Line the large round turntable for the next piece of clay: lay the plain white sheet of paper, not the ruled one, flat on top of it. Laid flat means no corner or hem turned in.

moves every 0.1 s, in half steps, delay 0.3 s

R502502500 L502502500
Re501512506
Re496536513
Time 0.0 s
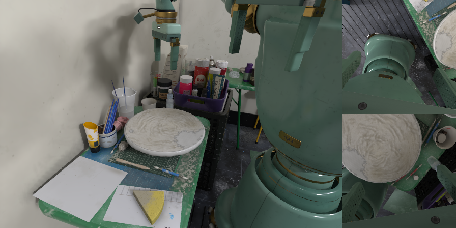C529 R495545420500600501453499588110e530473480 L536518336500600500453500588110e567453272

Re495548517
Re492550514 L500502502
Re492548510
Re491544506
Re493538505
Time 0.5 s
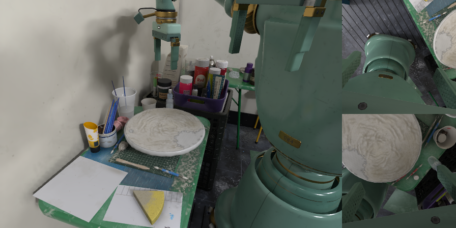C529 R495544420500600500453500588110e529479482 L536518336500600500453500588110e567453272

Re492534501
R500502500500500500460e492534501
R489510486500496500460
R474522466500490500460
R460536446502484500468
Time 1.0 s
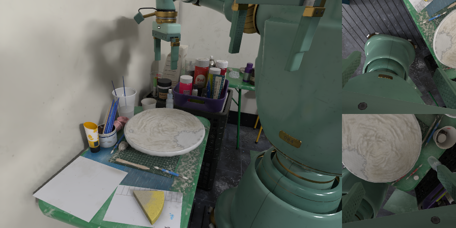C529 R495544420500600500453500588104e527490484 L536518336500600500453500588110e567453272

R449542432500480500500
R444546425500478500500
R444546423500478500500
R444546423500478502500
R441544421498478502500
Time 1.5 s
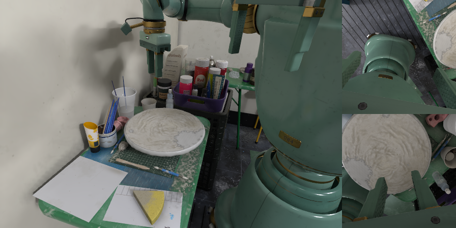C529 R486551408501600501442500581038e512505476 L536518336500600500453500588110e567453272

R444544423498478502500
R444546423498478502500
R442548425498476502500
R442550423498476502500
R444552427498478502500
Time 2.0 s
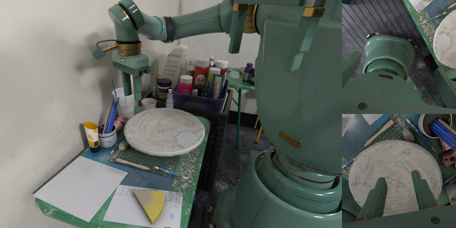C529 R470563388501600501427500568038e496523455 L536518336500600500453500588110e567453272

R447558430498478502500
R448566434498478502500
R452574437498478502500
R457580443499478504500e513544414
R463584450499482504500e518538418
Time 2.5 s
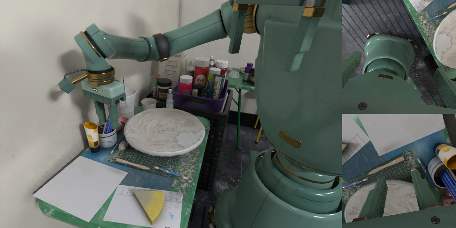C529 R455576368501600500414501552038e490535432 L536518336500600500453500588110e567453272

R469580461498488502500e514524432
R477572472
R485548484
R491520495
R496504501
